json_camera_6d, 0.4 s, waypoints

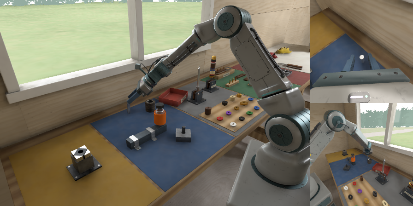R -121 -20 1011, -71 63 31, -1 -46 89, 40. Base. Camera 1381, -2 -89 -46
{"arm": {"position": [-0.121, -0.020, 1.011], "rotation": [-0.699, -0.631, -0.337, -0.013, -0.460, 0.888], "gripper": 0.040}, "base": [0.000, 0.000, 0.000]}

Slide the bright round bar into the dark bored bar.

{"arm": {"position": [-0.130, -0.008, 1.018], "rotation": [-0.699, -0.631, -0.337, -0.013, -0.461, 0.888], "gripper": 0.040}, "base": [0.000, 0.000, 0.000]}
